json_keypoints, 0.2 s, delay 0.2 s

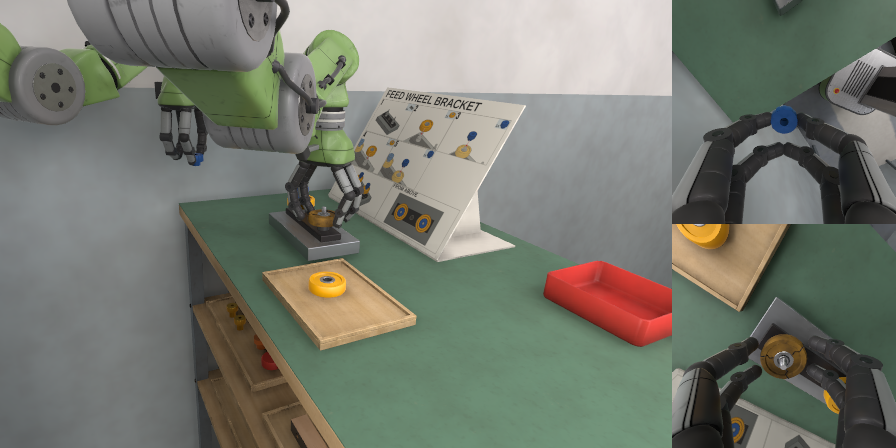R 545 -79 67, 0 0 -100, 0 100 0, 55, tips 18 -36 147, 18 35 147, -18 35 147, -18 -35 147. L 532 217 135, 0 0 -100, -94 -35 0, 22, tips 19 19 146, 18 -19 147, -18 -6 142, -18 6 142. Base. Camera -149 -426 323, 86 40 -33, 44 -90 5
{"right": {"points": [545.0, -78.7, 186.9, 545.0, -116.7, 67.1, 545.0, -41.7, 66.8], "thumb": [18.4, -35.8, 146.9], "index": [18.4, 35.2, 146.5], "middle": [-18.4, 35.2, 146.5], "ring": [-18.4, -35.2, 146.5]}, "left": {"points": [531.9, 218.1, 255.0, 512.5, 210.1, 135.0, 551.7, 224.9, 135.0], "thumb": [18.6, 18.8, 146.5], "index": [18.4, -19.2, 146.7], "middle": [-18.4, -5.9, 141.9], "ring": [-18.4, 5.5, 142.2]}, "base": [0.0, 0.0, 0.000]}

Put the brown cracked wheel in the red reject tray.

{"right": {"points": [544.6, -79.0, 186.4, 544.4, -111.5, 66.6, 545.0, -47.5, 66.3], "thumb": [18.4, -29.9, 146.9], "index": [18.4, 30.2, 146.5], "middle": [-18.4, 30.2, 146.5], "ring": [-18.4, -30.2, 146.5]}, "left": {"points": [531.8, 218.2, 255.0, 519.5, 212.9, 135.0, 544.4, 222.3, 135.0], "thumb": [18.6, 1.2, 139.5], "index": [20.4, 4.9, 136.7], "middle": [-18.4, 2.7, 137.9], "ring": [-18.4, -3.6, 138.0]}, "base": [-0.1, 0.1, 0.000]}
